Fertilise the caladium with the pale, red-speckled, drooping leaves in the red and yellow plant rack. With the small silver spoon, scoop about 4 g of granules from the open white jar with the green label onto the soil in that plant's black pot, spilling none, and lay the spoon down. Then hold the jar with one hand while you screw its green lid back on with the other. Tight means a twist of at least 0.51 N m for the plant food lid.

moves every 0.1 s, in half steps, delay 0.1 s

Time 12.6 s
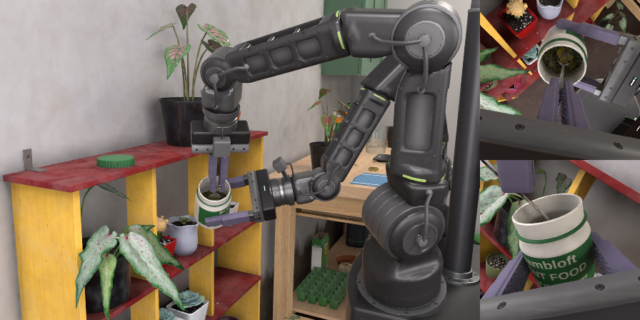C511 R484578510402520501487436576079e597493512 L491565495494591541599500515007e570488430

L500510523
L502504508506500501500
L505498496514500503500
L505494487523500504500
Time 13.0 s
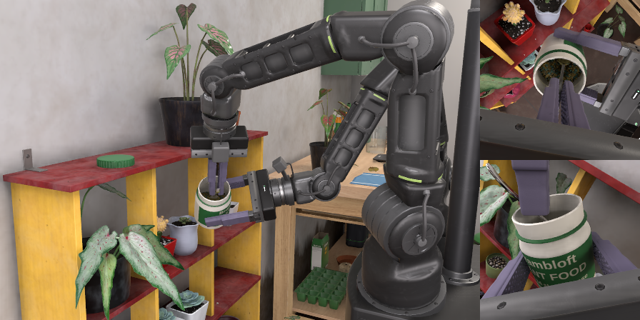C511 R484578510402520501487436576079e597493512 L491566498493588546599500515007e570488429

L505492482529500505500
L505494480534500506500e535502499
L506498478534500506500e526502499
L505500475532500505500
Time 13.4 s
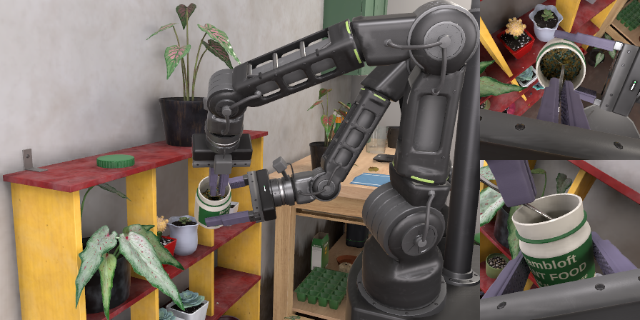C511 R484578510402520501487436576079e597493512 L492566493489575566599500516007e577489429

L506498473529500505500
L507496472525500505500
L507490472520500505500
L507484472512500502500
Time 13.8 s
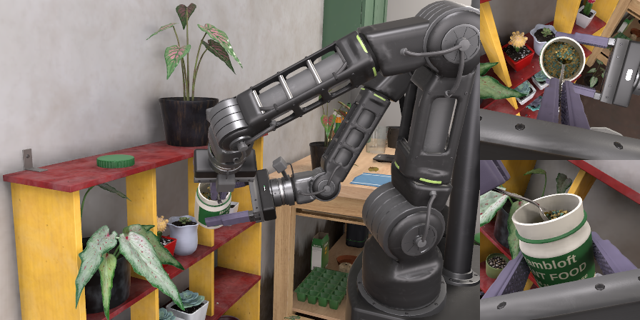C511 R484578510402520501487436576079e597493512 L493565487486560579599501516007e579489427

L507480472506500501500
L507480476
L505484482
hold
